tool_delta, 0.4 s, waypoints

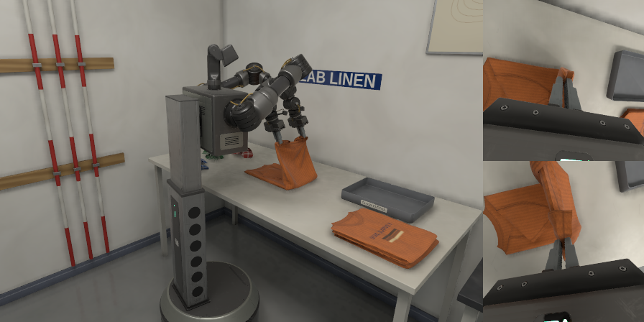R 209 482 1746, 33 94 6, 61 -17 -77, 8. L 361 482 1880, 39 91 12, 60 -16 -78, 6. Base. Camera 736, 0 32 95, 100 -1 0

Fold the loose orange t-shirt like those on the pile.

R491441519507500501499 L489443518502501501501 B500500500
